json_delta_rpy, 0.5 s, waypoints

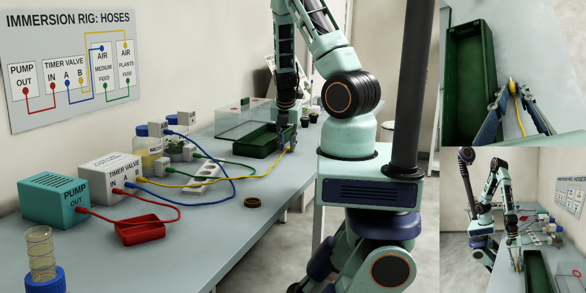R 205 -443 26, -2 -41 -91, -98 20 -6, 26. Base. Camera 111 1126 495, 20 -94 -29, -98 -21 -1

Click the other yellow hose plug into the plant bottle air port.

{"arm": {"position": {"x": -0.1, "y": -0.1, "z": -0.7}, "rotation": {"roll": 0.0, "pitch": -0.5, "yaw": 0.0}, "grip": 0.00}, "base": {"forward": -0.1, "left": 0.0, "turn_left": 0.0}}
